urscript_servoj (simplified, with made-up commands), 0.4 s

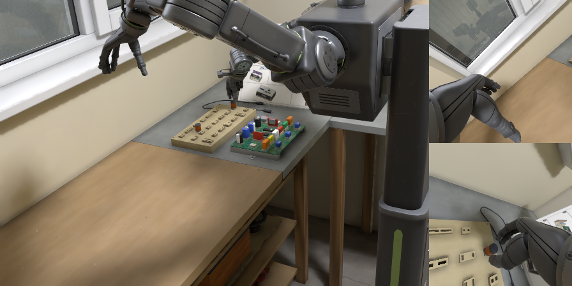R joints 73 49 -100 72 45 -58 90, 610 -404 74, 0 1 -100, 70 -71 -1, 30, tips 13 18 104, 20 60 105, 5 60 105, -8 34 55, -18 33 50. L joints -21 127 33 115 95 -55 51, 502 266 416, 0 0 -100, -100 0 0, 81, tips 13 10 103, 18 -89 104, 3 -90 105, -11 -90 102, -24 -88 86. Torso joints 789. Base. Camera -308 1170 796, 49 -75 -44, -86 -51 -9
right: servoj([1.2732, 0.8626, -1.7490, 1.2498, 0.7827, -1.0058, 1.5772])
right: rq_move(162)
right: set_thumb([0.013, 0.018, 0.104])
right: set_index([0.020, 0.060, 0.105])
right: set_middle([0.005, 0.060, 0.105])
right: set_ring([-0.008, 0.034, 0.055])
right: set_little([-0.018, 0.033, 0.050])
left: servoj([-0.3750, 2.2087, 0.5741, 2.0142, 1.6578, -0.9587, 0.8928])
left: rq_move(0)
left: set_thumb([0.013, 0.010, 0.103])
left: set_index([0.018, -0.089, 0.104])
left: set_middle([0.003, -0.090, 0.105])
left: set_ring([-0.011, -0.090, 0.102])
left: set_little([-0.024, -0.088, 0.086])
set_torso([0.789])
set_base([0.000, 0.000, 0.0000])

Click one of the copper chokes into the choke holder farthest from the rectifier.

right: servoj([1.2363, 0.8362, -1.7483, 1.2015, 0.7658, -0.9700, 1.5905])
right: set_index([0.020, 0.061, 0.105])
right: set_ring([-0.008, 0.034, 0.054])
right: set_little([-0.018, 0.033, 0.049])
set_base([0.000, 0.000, 0.0002])
